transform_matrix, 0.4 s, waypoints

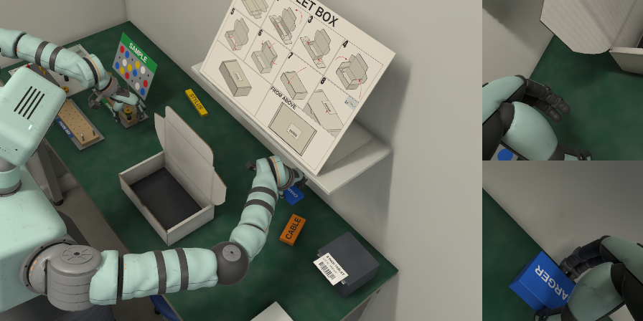R 733 -213 55, 5 0 -100, 100 -1 5, 39, tips 13 11 104, 18 63 105, 4 64 106. L 490 237 116, -7 3 -100, -92 39 8, 46, tips 13 -10 104, 18 -68 106, 3 -68 106. Base. Camera 11 -763 1216, 45 47 -76, 77 -63 6
right matrix: 0.007 0.999 0.054 0.733 1.000 -0.007 -0.004 -0.213 -0.004 0.054 -0.999 0.055; gripper: 0.039; thumb: 0.013 0.011 0.104; index: 0.018 0.063 0.105; middle: 0.004 0.064 0.106
left matrix: -0.386 -0.920 -0.072 0.490 -0.923 0.385 0.025 0.237 0.004 0.077 -0.997 0.116; gripper: 0.046; thumb: 0.013 -0.010 0.104; index: 0.018 -0.068 0.106; middle: 0.003 -0.068 0.106
base: 0.000 0.000 0.000

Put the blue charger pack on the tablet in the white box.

right matrix: 0.007 0.999 0.052 0.634 1.000 -0.007 -0.002 -0.273 -0.002 0.052 -0.999 0.070; gripper: 0.025; thumb: 0.014 0.029 0.101; index: 0.017 0.052 0.103; middle: 0.004 0.057 0.104
left matrix: -0.386 -0.920 -0.071 0.489 -0.923 0.385 0.027 0.236 0.002 0.076 -0.997 0.117; gripper: 0.045; thumb: 0.013 -0.010 0.105
